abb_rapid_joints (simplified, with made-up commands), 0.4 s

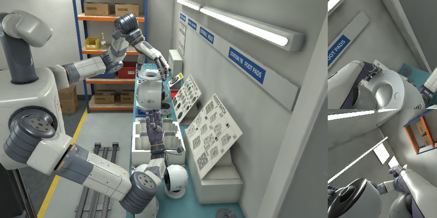R joints 54 19 -89 73 -138 -79 -1, 499 24 442, -31 5 95, 41 91 8, 96, tips 15 -37 106, 21 130 107, 4 130 108, -12 131 104, -30 124 85. L joints 93 24 -48 104 80 -97 32, 487 18 610, 4 -6 -100, -72 69 -7, 96, tips 10 12 122, 22 -106 124, 4 -102 126, -13 -99 122, -28 -112 96. Torso joints 856. Base. Camera 204 -817 929, 34 82 -47, 93 -36 4
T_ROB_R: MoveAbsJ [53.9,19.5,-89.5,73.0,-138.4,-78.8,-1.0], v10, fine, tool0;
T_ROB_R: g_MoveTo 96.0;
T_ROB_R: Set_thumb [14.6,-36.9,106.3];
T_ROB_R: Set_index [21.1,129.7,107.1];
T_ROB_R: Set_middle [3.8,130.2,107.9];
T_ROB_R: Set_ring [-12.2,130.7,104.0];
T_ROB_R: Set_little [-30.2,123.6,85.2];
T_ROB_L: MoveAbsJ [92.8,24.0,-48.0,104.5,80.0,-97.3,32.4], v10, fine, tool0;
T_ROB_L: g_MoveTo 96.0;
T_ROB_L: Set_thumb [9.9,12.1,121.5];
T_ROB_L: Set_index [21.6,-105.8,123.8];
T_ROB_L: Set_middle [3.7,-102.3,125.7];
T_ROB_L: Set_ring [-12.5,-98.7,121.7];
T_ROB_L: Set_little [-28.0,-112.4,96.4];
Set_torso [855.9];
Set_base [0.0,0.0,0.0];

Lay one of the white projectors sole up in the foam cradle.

T_ROB_R: MoveAbsJ [53.5,19.1,-89.6,71.9,-138.7,-79.6,-0.9], v20, fine, tool0;
T_ROB_R: Set_thumb [14.7,-36.9,106.4];
T_ROB_R: Set_index [21.1,129.9,106.7];
T_ROB_R: Set_middle [3.8,129.9,108.1];
T_ROB_R: Set_ring [-12.4,131.2,104.0];
T_ROB_R: Set_little [-30.4,125.0,83.2];
T_ROB_L: MoveAbsJ [93.4,29.8,-44.8,95.0,82.1,-98.2,19.4], v300, fine, tool0;
T_ROB_L: g_MoveTo 86.5;
T_ROB_L: Set_thumb [8.6,0.3,123.7];
T_ROB_L: Set_index [21.4,-101.2,125.2];
T_ROB_L: Set_middle [4.0,-91.2,126.3];
T_ROB_L: Set_ring [-12.0,-94.0,122.3];
T_ROB_L: Set_little [-28.5,-113.8,94.4];
Set_base [0.0,0.1,0.0];
